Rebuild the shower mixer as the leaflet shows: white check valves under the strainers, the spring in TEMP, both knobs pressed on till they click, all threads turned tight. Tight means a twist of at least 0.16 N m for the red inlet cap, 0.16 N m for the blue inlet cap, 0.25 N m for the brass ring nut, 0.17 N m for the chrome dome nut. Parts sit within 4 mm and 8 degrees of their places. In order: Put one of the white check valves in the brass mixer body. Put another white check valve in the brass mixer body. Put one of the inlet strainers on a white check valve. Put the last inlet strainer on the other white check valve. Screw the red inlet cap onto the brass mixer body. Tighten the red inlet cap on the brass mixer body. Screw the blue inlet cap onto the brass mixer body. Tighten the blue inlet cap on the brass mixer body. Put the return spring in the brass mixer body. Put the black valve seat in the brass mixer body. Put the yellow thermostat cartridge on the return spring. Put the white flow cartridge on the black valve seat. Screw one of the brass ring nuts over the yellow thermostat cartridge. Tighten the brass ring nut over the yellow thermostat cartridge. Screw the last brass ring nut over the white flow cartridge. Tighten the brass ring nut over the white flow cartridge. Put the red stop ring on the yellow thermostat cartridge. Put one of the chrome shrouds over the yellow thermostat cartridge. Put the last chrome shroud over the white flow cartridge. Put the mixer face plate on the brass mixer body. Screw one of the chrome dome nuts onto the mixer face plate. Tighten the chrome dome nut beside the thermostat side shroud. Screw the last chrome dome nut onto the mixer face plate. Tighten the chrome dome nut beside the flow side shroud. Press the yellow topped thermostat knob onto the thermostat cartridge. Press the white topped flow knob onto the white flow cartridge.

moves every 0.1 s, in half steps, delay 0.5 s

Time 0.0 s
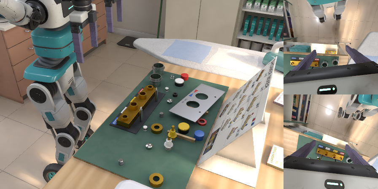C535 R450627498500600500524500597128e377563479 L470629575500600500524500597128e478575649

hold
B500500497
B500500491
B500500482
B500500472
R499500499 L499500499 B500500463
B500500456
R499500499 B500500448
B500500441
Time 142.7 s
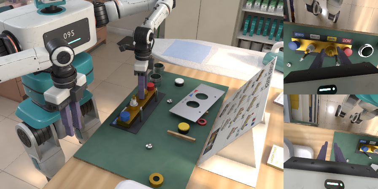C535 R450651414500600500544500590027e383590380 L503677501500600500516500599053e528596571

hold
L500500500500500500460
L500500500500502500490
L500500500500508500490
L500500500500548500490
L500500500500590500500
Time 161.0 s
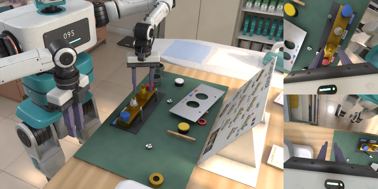C535 R454653413500600500546500589027e387590381 L503666502500600499400500490056e527594573

R575532479500508497500 L514484553500390500500e472514555
R574534477500508497500 L516484554501390499500e471516554
R572536479499508499500 L514486553501390501500e470522551
R574536480499508499500 L514488553501392501500e469522547
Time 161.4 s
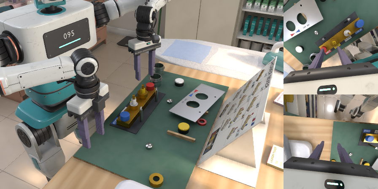C535 R469658409500600500550500586058e399592383 L505658510500600499433500426056e522592584

R573536482499508499500 L516490554501392501500
R571540480499508499500 L516490554501390501500
R568542480500506497500 L517492553503390500500
R564540482500506497500 L514494553503390500500
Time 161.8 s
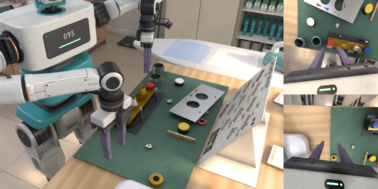C535 R485665404499600500556500583058e413595387 L509654522500600499511499401056e516596597

R558536482499508499500 L513494554503390500500
R554534484497508497500 L515496556500392500500
R546530487497506497500 L514498553500392500500
R526518491499504499500 L513498552501390501500e466532520
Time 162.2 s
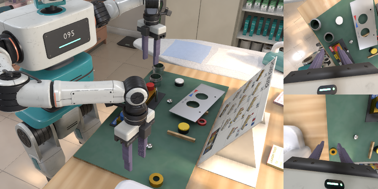C535 R501674400499600501560500580058e427601394 L512652534500600500581500441056e508603607

L513498546501390501500e471530517
L509500535503392500500e479520511
L506502527503398500500e482512511
L504500514500436500500e488504508
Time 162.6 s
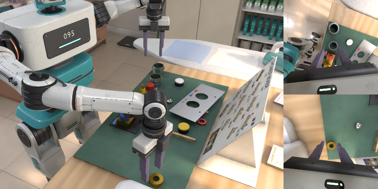C535 R512681397499600500565500576058e438607405 L515651546500600499598500521056e498610615

L502500504
hold
hold
R501512499
